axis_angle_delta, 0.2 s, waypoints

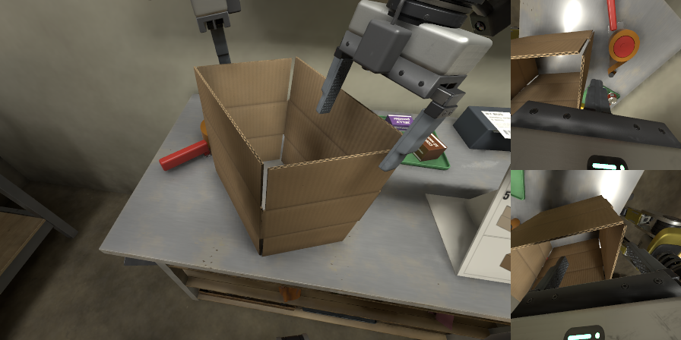R 326 -158 1105, -7 19 -98, -94 -35 0, 108. L 555 1 1093, 1 -14 -99, 100 4 0, 0. Base. Head -6 50. Camera 117 -9 1293, 64 -7 -77, -11 -99 0

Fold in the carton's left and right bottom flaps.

right position: 3.1 0.7 -1.0; rotation: -0.25 -0.90 -0.35 0.4; gripper: 10.7
left position: -3.1 -0.7 -1.0; rotation: 0.10 0.07 -0.99 1.1
base: 0.0 0.0 0.0
head: 0.2 -0.1
